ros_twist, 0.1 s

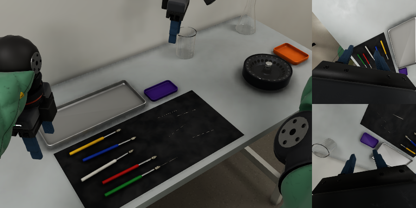R 432 -587 197, 8 4 -100, 5 100 5, 51. L 651 -143 171, -1 0 -100, 7 -100 0, 62. Camera 327 285 722, 13 -72 -68, -98 -18 1

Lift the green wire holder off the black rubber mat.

right_twist: {linear: {x: 0.119, y: 0.180, z: 0.110}, angular: {x: 0.25, y: -0.63, z: -0.29}}
right_gripper: {position: 0.024}
left_twist: {linear: {x: -0.133, y: -0.037, z: -0.047}, angular: {x: -0.07, y: 0.16, z: 0.49}}
left_gripper: {position: 0.027}
